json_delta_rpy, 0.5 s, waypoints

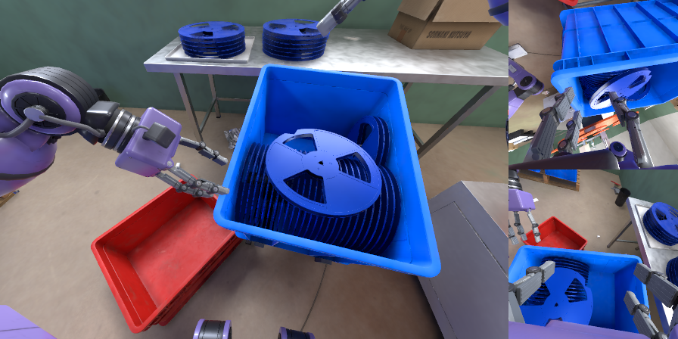R 699 -85 992, 23 61 -76, 97 -22 11, 128. L 477 114 765, 15 -65 -74, 97 -2 22, 64. Camera 262 7 1061, 62 6 -78, 9 -100 0

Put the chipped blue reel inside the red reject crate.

{"right": {"position": {"x": -0.1, "y": -0.1, "z": 0.1}, "rotation": {"roll": 0.1, "pitch": 0.0, "yaw": 0.0}}, "left": {"position": {"x": 16.3, "y": -126.8, "z": 8.3}, "rotation": {"roll": 25.6, "pitch": -8.9, "yaw": -18.6}}}
